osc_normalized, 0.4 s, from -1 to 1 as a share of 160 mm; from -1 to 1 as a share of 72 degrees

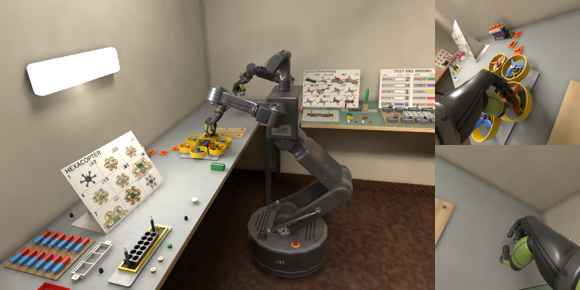R 399 -394 1009, 1 0 -100, 94 -34 1, 11, tips 17 29 106, 18 65 108, 6 44 74, -10 40 66, -21 39 59. L 468 32 883, 2 6 -100, -54 -84 -6, 11, tips 10 -34 123, 24 -61 125, 6 -59 124, -10 -42 56, -22 -41 51. Base. Camera -224 1731 1590, 33 -86 -39, -94 -33 -8

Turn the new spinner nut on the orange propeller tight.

[0.001, 0.004, 0.001, 0.000, 0.000, 0.000, 0.78, 0.000, 0.000, 0.000, 0.000, 0.000, 0.000, 0.000, 0.000, 0.000, 0.000, 0.000, 0.000, 0.000, 0.000, 0.000, -0.002, 0.007, 0.000, -0.003, -0.003, 0.008, 0.86, 0.013, -0.007, -0.006, 0.000, 0.007, -0.002, 0.000, 0.006, -0.001, 0.000, 0.000, 0.000, 0.000, 0.000, 0.000, 0.000, 0.000, 0.000]
